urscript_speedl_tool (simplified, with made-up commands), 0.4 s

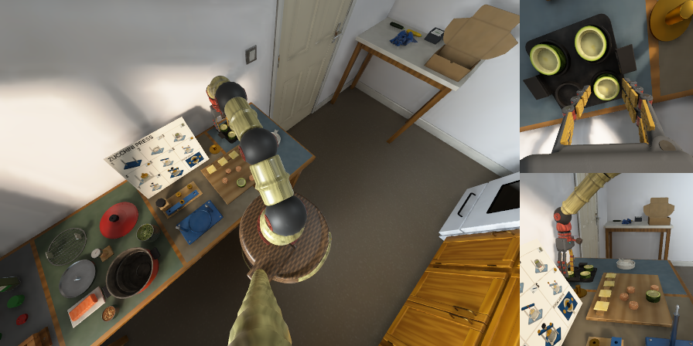R -251 941 817, -1 100 0, -87 0 -49, 67. Base. Camera 986, 0 90 43, 100 0 0

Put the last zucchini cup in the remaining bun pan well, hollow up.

speedl(in_tool([0.109, 0.021, -0.093, 0.02, 0.00, -0.11]), a=5)
rq_move(126)
set_base([0.000, 0.000, 0.000])
